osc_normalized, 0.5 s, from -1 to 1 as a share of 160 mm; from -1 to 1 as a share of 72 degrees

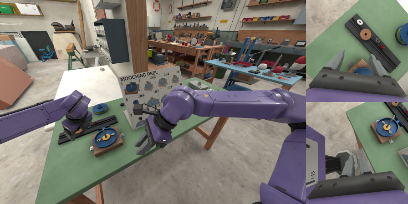R 333 -28 162, -1 58 -81, 100 1 0, 18. L 529 238 97, 26 34 -91, 80 -61 0, 75. Base. Camera 135 -22 495, 79 -20 -58, -25 -97 0

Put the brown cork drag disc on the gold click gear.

[0.000, 0.000, 0.000, 0.000, 0.000, 0.000, 0.61, 0.166, 0.237, -0.014, 0.111, -0.197, -0.470, -0.59, 0.000, 0.000, 0.000]
